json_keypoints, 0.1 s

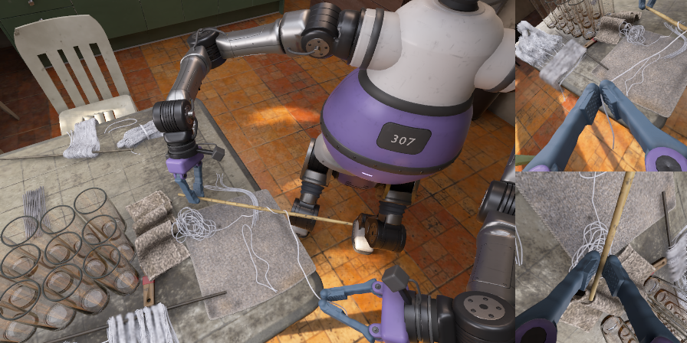R 425 -470 111, 35 25 -90, 94 -13 33, 5. L 609 -135 209, -3 -87 -48, -100 3 -1, 0. Camera 757 -228 725, -59 -15 -80, -27 96 2
{"right": {"points": [383.5, -499.6, 219.6, 413.5, -468.1, 107.1, 437.2, -471.4, 115.3]}, "left": {"points": [611.8, -29.9, 266.9, 598.7, -134.5, 208.8, 618.7, -135.2, 208.9]}}

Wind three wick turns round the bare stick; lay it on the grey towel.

{"right": {"points": [383.4, -499.6, 219.7, 415.9, -468.3, 108.1, 434.6, -471.0, 114.6]}, "left": {"points": [611.9, -29.8, 267.2, 598.8, -134.4, 209.0, 618.8, -135.0, 209.1]}}
